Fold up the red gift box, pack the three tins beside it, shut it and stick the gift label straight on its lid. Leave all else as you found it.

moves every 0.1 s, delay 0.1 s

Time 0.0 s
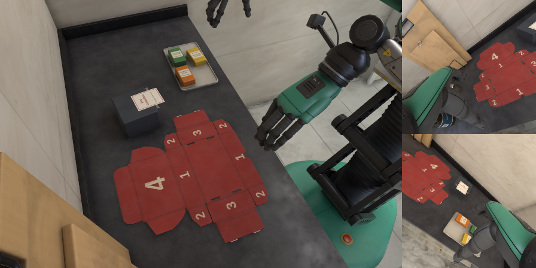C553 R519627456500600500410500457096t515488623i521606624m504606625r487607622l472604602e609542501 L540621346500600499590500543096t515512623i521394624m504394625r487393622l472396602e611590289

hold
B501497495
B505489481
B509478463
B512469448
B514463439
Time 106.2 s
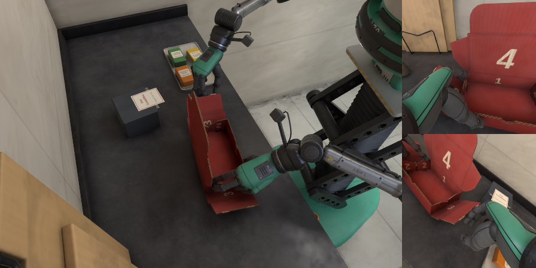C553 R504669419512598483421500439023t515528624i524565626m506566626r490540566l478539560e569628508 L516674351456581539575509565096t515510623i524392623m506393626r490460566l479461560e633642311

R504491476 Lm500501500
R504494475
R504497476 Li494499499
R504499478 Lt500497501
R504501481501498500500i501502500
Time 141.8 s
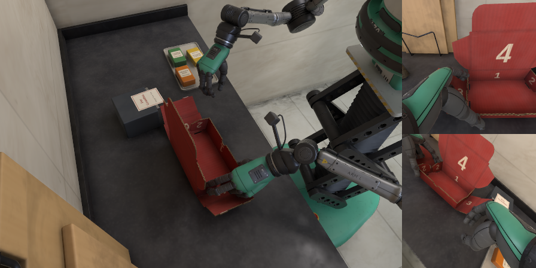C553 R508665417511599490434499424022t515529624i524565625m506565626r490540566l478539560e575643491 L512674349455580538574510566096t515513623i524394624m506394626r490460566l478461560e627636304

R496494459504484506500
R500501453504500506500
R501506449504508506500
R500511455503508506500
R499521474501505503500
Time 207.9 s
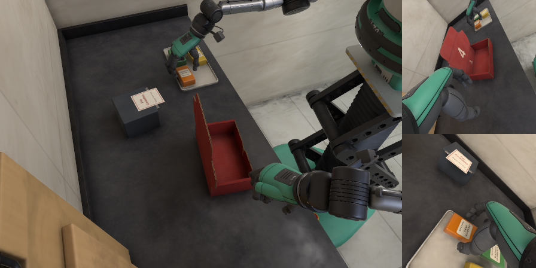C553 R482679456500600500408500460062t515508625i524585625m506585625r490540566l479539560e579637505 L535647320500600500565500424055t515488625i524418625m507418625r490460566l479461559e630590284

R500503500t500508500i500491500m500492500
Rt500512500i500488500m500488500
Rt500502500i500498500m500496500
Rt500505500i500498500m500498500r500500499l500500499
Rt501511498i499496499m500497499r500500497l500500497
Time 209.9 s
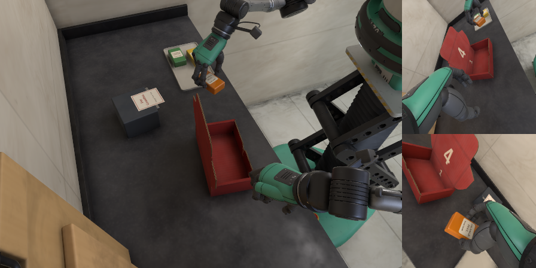C553 R506660421500600501433500425043t515517624i524575625m506576625r490542557l478542551e574638499 L535647320500600500565500424055t515488625i524418625m507418625r490460566l479461559e630590284

R520491446499478500500
R519493446500478499500
R517494445500478499500
R515495444500477500500
R514497443499476500500
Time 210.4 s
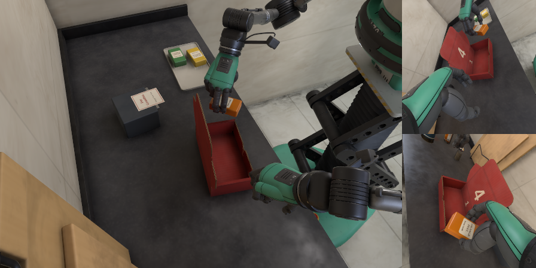C553 R515656391500600501469501405043t515517624i524575625m506576625r490542556l478542551e563637481 L535647320500600500565500424055t515488625i524418625m507418625r490460566l479461559e630590284

R511499443499475500500
R506502444499471500500
R500505447499470500500
R494508458499478500500
R491509471499489500500
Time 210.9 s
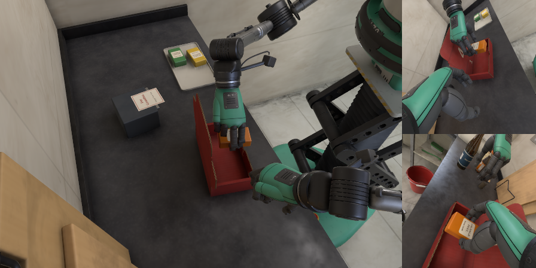C553 R517658364500600501517501401043t515517624i524575625m506576625r490542556l478542551e554628455 L535647320500600500565500424055t515488625i524418625m507418625r490460566l479461559e630590284

R493506486
hold
R499500501
hold
hold
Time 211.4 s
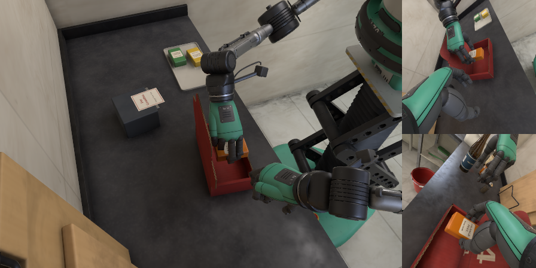C553 R515660360500600500520500402043t515517624i524575625m506576625r490542556l478542551e554626451 L535647320500600500565500424055t515488625i524418625m507418625r490460566l479461559e630590284

hold
R498513500500499500500
R497526499
R499531499
R500528500e503504501
R500525500e500500503
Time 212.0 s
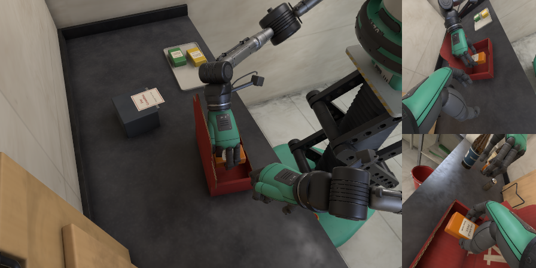C553 R515670360500600500520500402043t515517624i524575625m506576625r490542556l478542551e555628450 L535647320500600500565500424055t515488625i524418625m507418625r490460566l479461559e630590284

R499521501
R500516501
R501513500
R500509500
R500505500t501514498i499493499m500494498
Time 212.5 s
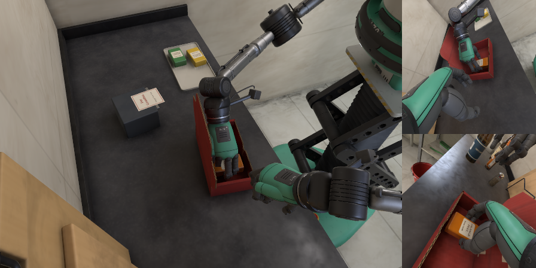C553 R515680360500600500520500402043t515517624i524575625m506576625r490542556l478542551e556629450 L535647320500600500565500424055t515488625i524418625m507418625r490460566l479461559e630590284

R500502500t500505500i500498500m500498500
Rt500499500i500501500m500501500
Rt500499500i500502500m500502500
Rt500499500i500502500m500502500
Rt500498500i500502500m500502500
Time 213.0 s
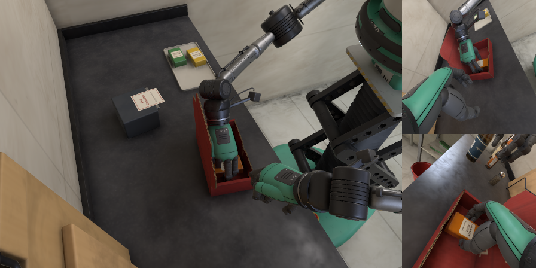C553 R515681360500600500520500402047t515515625i524577625m506577625r490542556l478542551e556629449 L535647320500600500565500424055t515488625i524418625m507418625r490460566l479461559e630590284

Rt500495500i500505500m500505500r500499501l500499501
Rt500495500i500506500m500505500r500497503l500498504
Rm500504500r500499506l500499503
Rr500499505l501498503
R501499500498500501500l501499504
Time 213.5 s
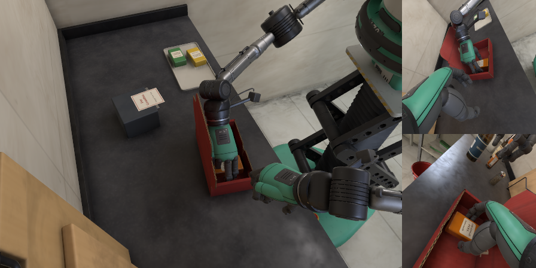C553 R515681360500600500520500402058t515510625i524583625m507583625r490540561l478540554e556629449 L535647320500600500565500424055t515488625i524418625m507418625r490460566l479461559e630590284

R501496502490500503500r500500502
R501494504480500504500r500500502l500501503
R501493505475501501500r500500502l500500502
R500493504474501497500r500500502
R499494502476500496500t500501500r500500502
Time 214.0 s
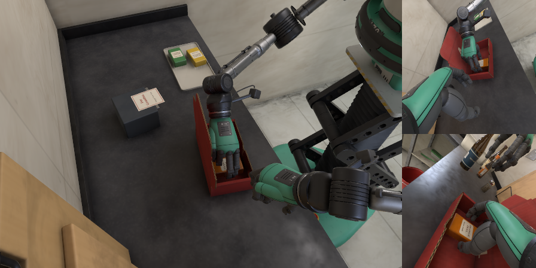C553 R515678360497596472520473406059t515510625i524583625m507583625r490540564l479539559e563639460 L535647320500600500565500424055t515488625i524418625m507418625r490460566l479461559e630590284

R499496499478500496500
R500497497480500496500
R501498496483500496500
R502498495487500497500
R502498493490500498500
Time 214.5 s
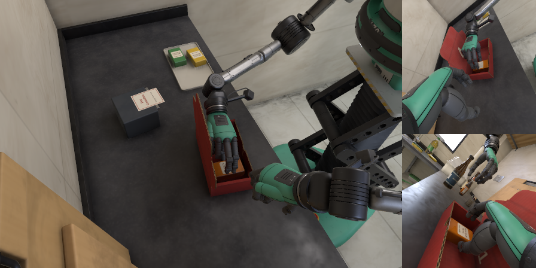C553 R515676358503580440516440422058t515510625i524583625m507583625r490540566l479539559e570644458 L535647320500600500565500424055t515488625i524418625m507418625r490460566l479461559e630590284

R502499493493500499500
R502499494498500499500
R501492498508500501500
R499485504516500503500t500497500i500503500m500504500
R496481513513500504500t500491500i500509500m500509500
